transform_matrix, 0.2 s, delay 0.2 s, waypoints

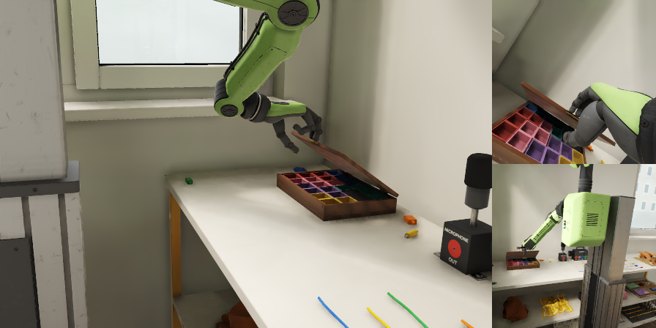R 251 -635 902, 2 -52 -85, 3 -85 52, 39, tips 15 19 124, 24 73 125, 6 74 125, -10 40 66. Base. Camera -834 -146 1154, 92 -29 -25, -30 -95 2
matrix: 0.999 0.033 0.021 0.251 0.039 -0.852 -0.523 -0.635 0.001 0.523 -0.852 0.902; gripper: 0.039; thumb: 0.015 0.019 0.124; index: 0.024 0.073 0.125; middle: 0.006 0.074 0.125; ring: -0.010 0.040 0.066
base: 0.000 0.000 0.000

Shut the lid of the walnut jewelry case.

matrix: 1.000 0.005 -0.003 0.252 0.003 -0.912 -0.411 -0.611 -0.005 0.410 -0.912 0.866; thumb: 0.015 0.020 0.124; index: 0.023 0.074 0.125
